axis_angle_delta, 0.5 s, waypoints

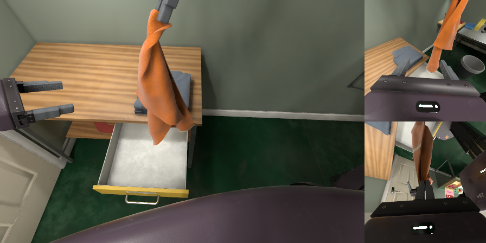R 452 -63 1411, -17 49 -85, -96 -29 2, 3. L 466 194 1245, 33 -85 -40, -93 -37 0, 80. Base. Head -14 57. Camera 123 -14 1575, 52 -14 -84, -25 -97 0

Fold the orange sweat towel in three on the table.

right position: 0.0 -0.1 0.0; gripper: 0.3
left position: 0.0 -0.1 0.0
base: -0.1 1.0 -0.8
head: 0.0 -0.1
